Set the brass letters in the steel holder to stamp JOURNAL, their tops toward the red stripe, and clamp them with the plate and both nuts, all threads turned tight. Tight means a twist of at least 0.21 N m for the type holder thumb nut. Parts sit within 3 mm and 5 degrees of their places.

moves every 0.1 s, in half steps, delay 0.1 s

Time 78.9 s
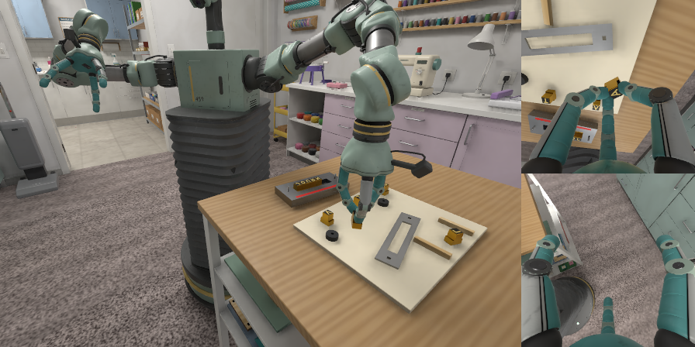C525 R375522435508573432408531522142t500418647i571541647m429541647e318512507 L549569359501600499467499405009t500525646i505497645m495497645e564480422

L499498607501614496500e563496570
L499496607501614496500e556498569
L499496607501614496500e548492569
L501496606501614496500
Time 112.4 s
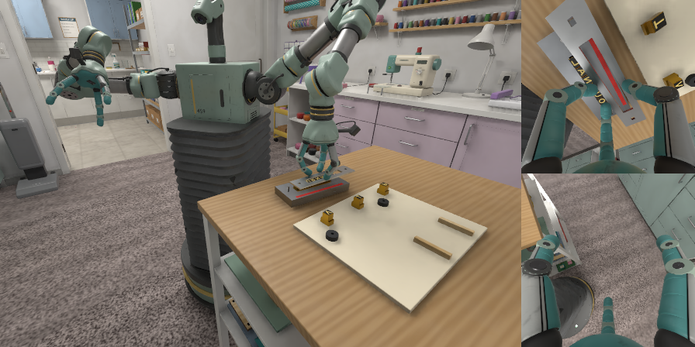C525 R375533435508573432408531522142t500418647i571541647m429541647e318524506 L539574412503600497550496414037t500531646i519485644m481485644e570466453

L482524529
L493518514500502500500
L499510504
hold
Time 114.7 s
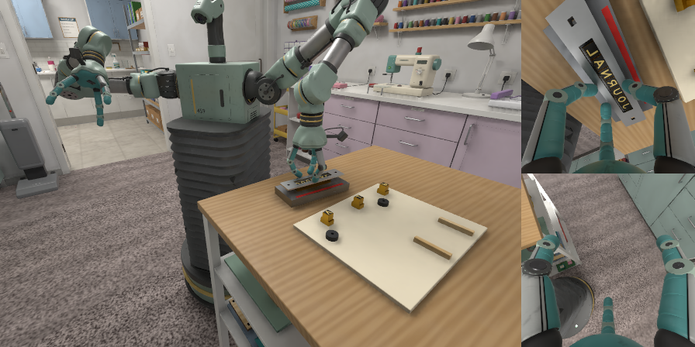C525 R375533435508573432408531522142t500418647i571541647m429541647e318524506 L535580419502600498546497411037t500531646i519485644m481485644e570468450

L500506502
L500508502
L500510502
L500510502
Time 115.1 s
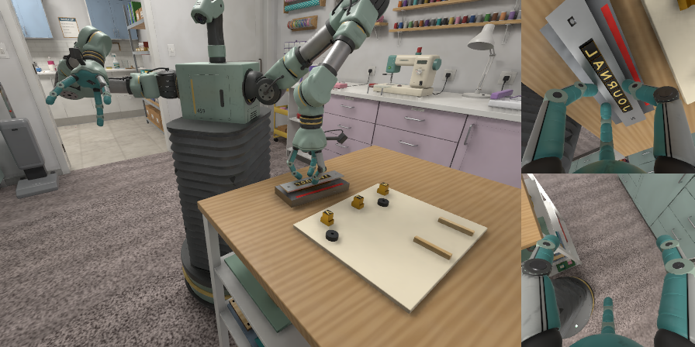C525 R375533435508573432408531522142t500418647i571541647m429541647e318524506 L535582419502600498546497411037t500531646i519485644m481485644e570469449

L500510502
L500508502
L500506502
hold
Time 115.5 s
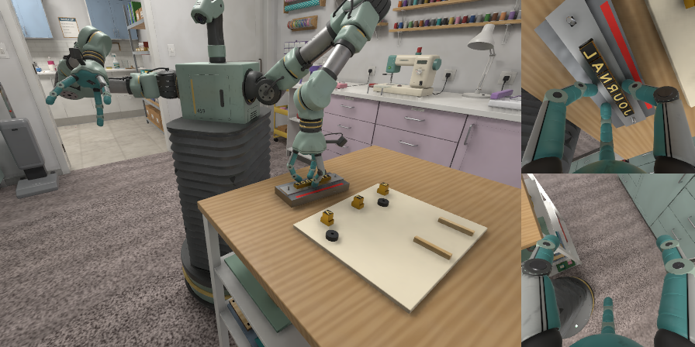C525 R375533435508573432408531522142t500418647i571541647m429541647e318524506 L535584419502600498546497411037t500531646i519485644m481485644e571471447

L500500502
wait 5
Lt500492498i499504499m501504499
L500498502t500500499i506500501m494500501
Lt500509500i515495502m485495502
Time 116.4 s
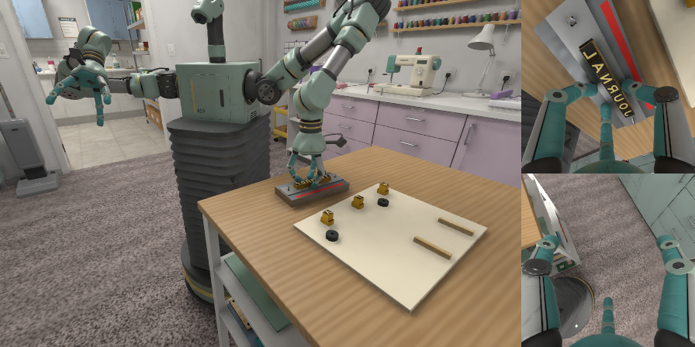C525 R375533435508573432408531522142t500418647i571541647m429541647e318524506 L535584419502600498546497411037t500531646i519485644m481485644e571471447

Lt500512501i518494503m482493503
Lt500512501i514494502m486494502
Li507497501
Lt500501500m495498500
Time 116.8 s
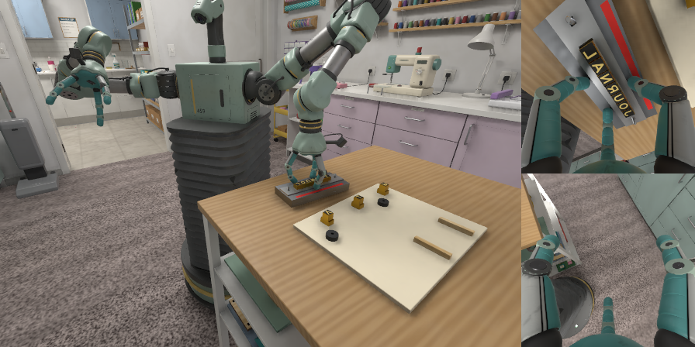C525 R375533435508573432408531522142t500418647i571541647m429541647e318524506 L535584419502600498546497411065t500542647i535480647m467480646e571471447

Lm496498500
hold
L500498502
Li500499500m498499501
L500496502
L500486502
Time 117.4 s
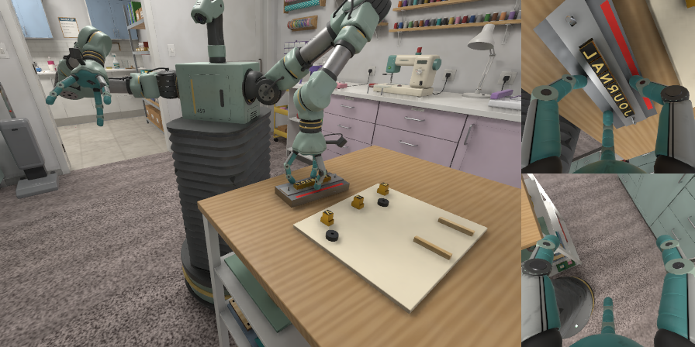C525 R375533435508573432408531522142t500418647i571541647m429541647e318524506 L535584419502600498546497411071t500543647i537479647m462478647e571471447

L500472502m499500500
L508450498500494500500t500492500i493505500m507505500
L519428492498480500500t500488500i490506500m511506500e510472561
L541428481498454500500t500488500i489506500m511506500e523486569
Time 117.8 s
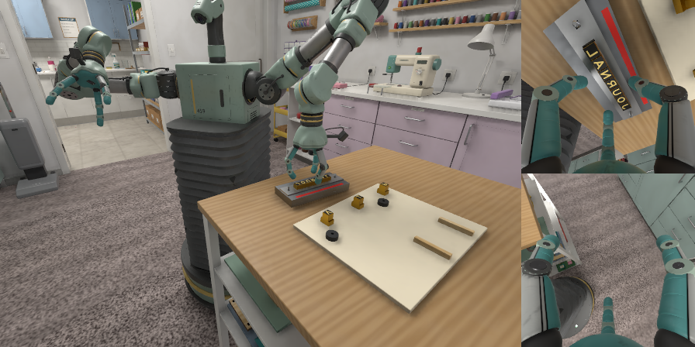C525 R375533435508573432408531522142t500418647i571541647m429541647e318524506 L536578419502600498548497413065t500539647i534480647m464479647e570468450

L567452469498426502500t500488500i489506500m511506500
L587480460501404504500t500498499i497502499m504502499
L596494454501396504500t500494498i492505497m509505497
L598498454500394502500t500499500i499501500m502501500
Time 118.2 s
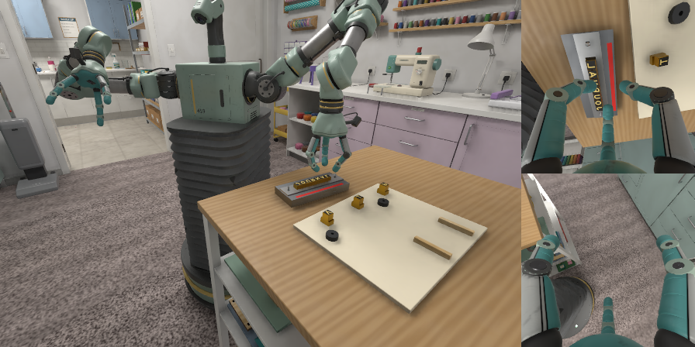C525 R375533435508573432408531522142t500418647i571541647m429541647e318524506 L549570413501600498584498446041t500528646i524486646m474485647e575467461

L596498454500394502500t500495500i495503499m506503499
L595496456500394500500t500493498i492505497m508505497
L595496456500394500500t500500501i499500500m501501500
L593504457502396500500t500497499i496502499m504502499
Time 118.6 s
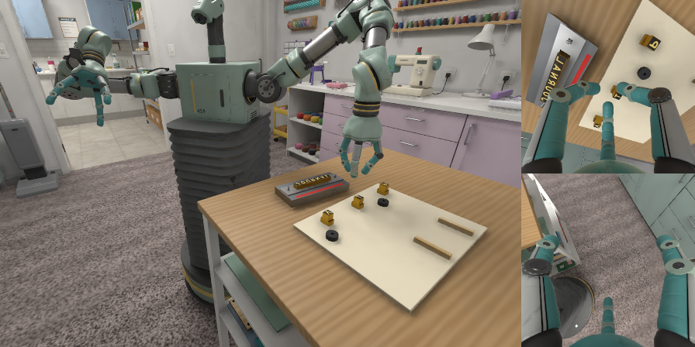C525 R375533435508573432408531522142t500418647i571541647m429541647e318524506 L567570404501600499599500512025t500522645i517490644m482490644e578470461

L589516458500402500500t500503501i504497502m496498502
L571530468500424500500t500502501
L541540483500456500500i504498502
L516538497500482500500
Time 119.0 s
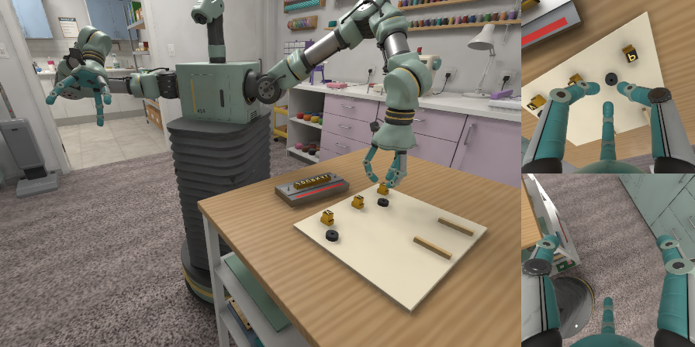C525 R375533435508573432408531522142t500418647i571541647m429541647e318524506 L582574396500600501577500564031t500524646i520488646m480488646e579475456

L502526502
L500510502
L498502502
hold
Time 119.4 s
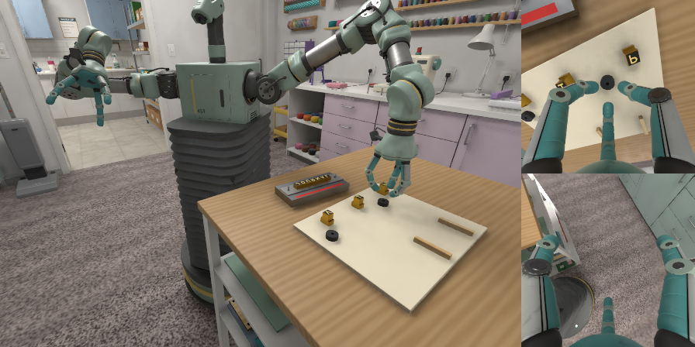C525 R375533435508573432408531522142t500418647i571541647m429541647e318524506 L583579396500600501574500568033t500525647i521488647m479488646e581479453

hold
hold
hold
hold
L498496502
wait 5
L498508502
L498520500
L498530500
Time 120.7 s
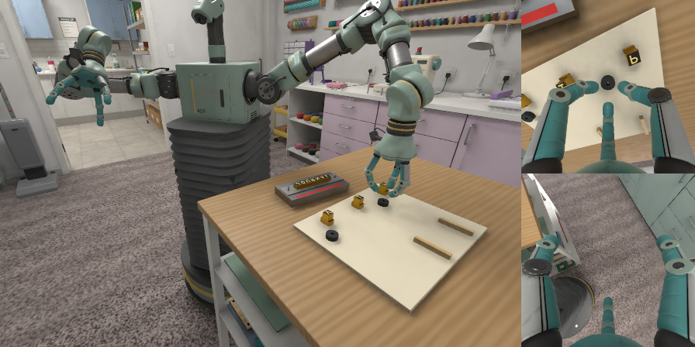C525 R375533435508573432408531522142t500418647i571541647m429541647e318524506 L583579396500600501574500567033t500525647i521488647m479488646e581479453

L500532500
L500524502
L501514504
L499504504
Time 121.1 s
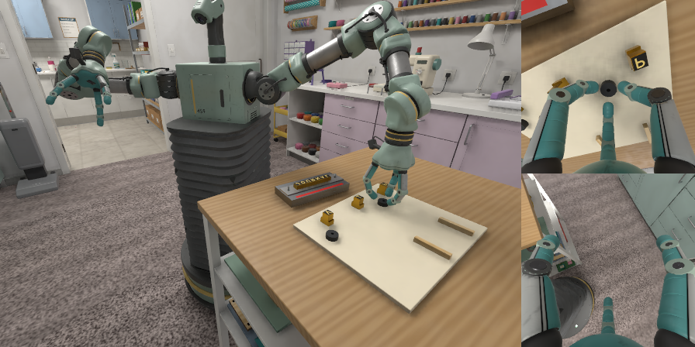C525 R375533435508573432408531522142t500418647i571541647m429541647e318524506 L583586396500600501574500567033t500525647i521488647m479488646e582482451

hold
hold
Lt500495500i496502500m503501501
Li496503500m504502501
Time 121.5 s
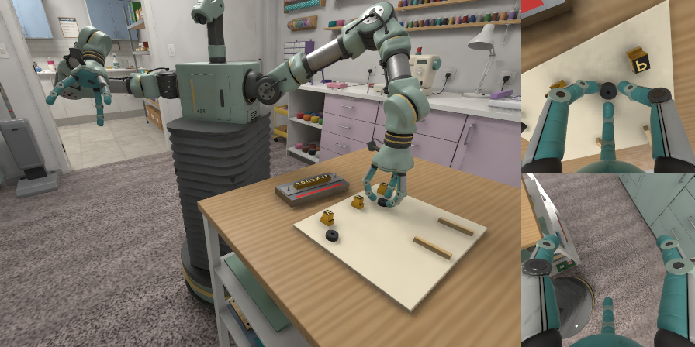C525 R375533435508573432408531522142t500418647i571541647m429541647e318524506 L583587396500600501574500567033t500525647i521488647m479488646e582483451

Lt500494500i495503500m504502500
Lt500495500i495503500m505503500
Lt500495500i495503500m505503500
Lt500499500i495503500m505503500
